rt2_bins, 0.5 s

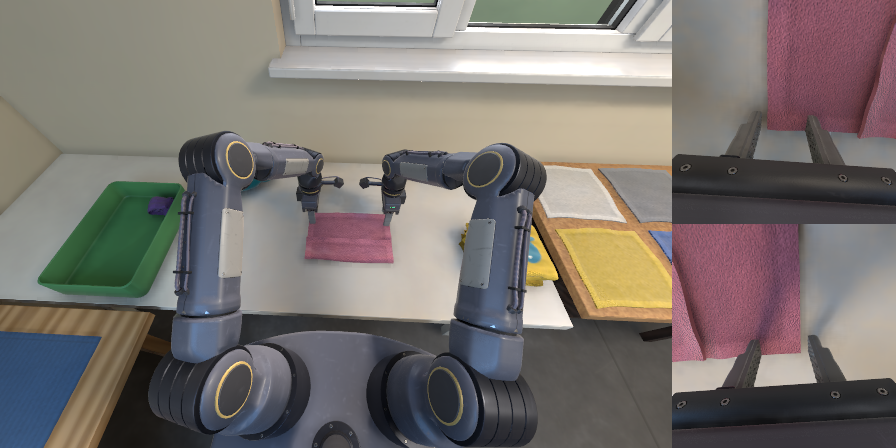R 579 -141 22, -5 -1 -100, 100 1 -5, 50. L 575 109 22, -5 0 -100, -100 -1 5, 48. Base. Head 3 55. Camera 46 4 728, 57 3 -82, 5 -100 0

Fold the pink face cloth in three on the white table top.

0 128 128 120 128 128 128 138 128 128 120 128 128 128 144 128 128 128 128 128
